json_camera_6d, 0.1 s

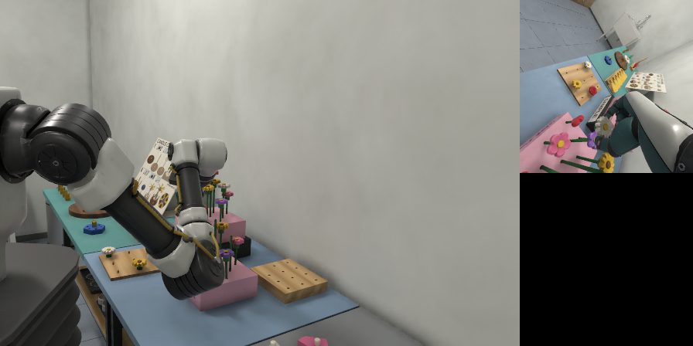R -182 118 1186, 13 91 40, -74 -19 65, 21, tips 15 21 124, 15 71 126, 7 44 64, -10 42 58, -22 41 52. Base. Camera 587, 5 -97 -22
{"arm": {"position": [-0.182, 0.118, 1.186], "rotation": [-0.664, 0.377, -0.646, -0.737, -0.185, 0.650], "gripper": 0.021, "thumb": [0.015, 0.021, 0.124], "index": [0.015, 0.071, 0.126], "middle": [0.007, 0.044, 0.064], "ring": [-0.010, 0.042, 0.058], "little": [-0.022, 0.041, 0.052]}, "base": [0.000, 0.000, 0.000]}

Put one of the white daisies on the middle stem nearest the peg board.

{"arm": {"position": [-0.165, 0.121, 1.171], "rotation": [-0.684, 0.372, -0.627, -0.718, -0.190, 0.670], "gripper": 0.006, "thumb": [0.015, 0.028, 0.123], "index": [0.015, 0.064, 0.124], "middle": [0.007, 0.044, 0.064], "ring": [-0.011, 0.042, 0.058], "little": [-0.021, 0.041, 0.053]}, "base": [0.000, 0.000, 0.000]}
